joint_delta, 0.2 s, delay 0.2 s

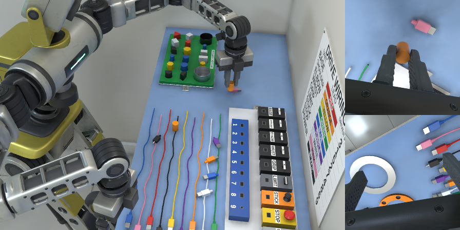R joints 101 72 -91 115 -83 97 -136, 381 -316 981, 0 0 -100, 0 100 0, 110. L joints 91 59 -92 93 90 -89 -20, 472 319 921, 0 0 -100, 81 58 0, 19. Torso joints 378. Base. Camera 680 -759 1800, -26 68 -69, 93 36 0

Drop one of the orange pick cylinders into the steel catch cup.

L511671525662512464492481 B500500500
